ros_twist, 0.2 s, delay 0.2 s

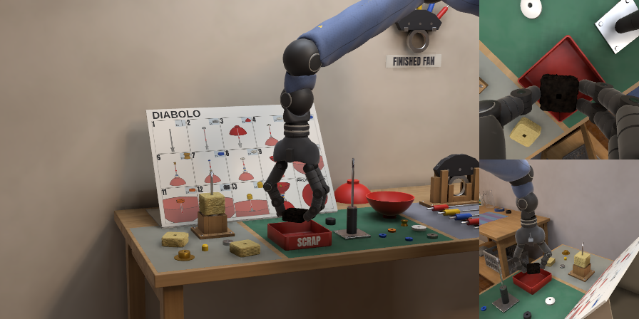R 745 -68 80, 0 0 -100, -97 -23 0, 52, tips 0 -38 176, 15 36 178, -15 36 178. Camera -182 1271 487, 62 -76 -17, -77 -63 -1

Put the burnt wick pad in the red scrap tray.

twist: {linear: {x: 0.003, y: 0.001, z: -0.092}, angular: {x: 0.00, y: 0.00, z: 0.00}}
gripper: {position: 0.037}
thumb: {thumb_x: 0.000, thumb_y: 0.000, thumb_z: 0.000}
index: {index_x: 0.000, index_y: 0.000, index_z: 0.000}
middle: {middle_x: 0.000, middle_y: 0.000, middle_z: 0.000}
